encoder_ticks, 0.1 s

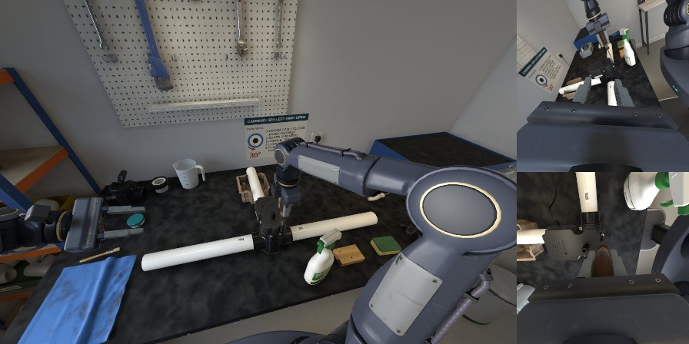R joints -13 15 1 96 -21 75 -72, 431 -194 280, 1 -1 -100, -100 -3 -1, 27. L joints 56 10 35 100 46 87 36, 403 210 374, 14 -94 -30, -88 3 -48, 42. Torso joints 577. Base. Camera 55 -18 745, 78 -18 -60, -23 -97 0
1902,2215,2057,3136,1809,2900,1232,27,2684,2159,2448,3184,2572,3033,2461,42,577,0,0,2048

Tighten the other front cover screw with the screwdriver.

1903,2218,2055,3137,1811,2904,1239,0,2683,2158,2449,3183,2572,3033,2463,42,576,0,0,2048
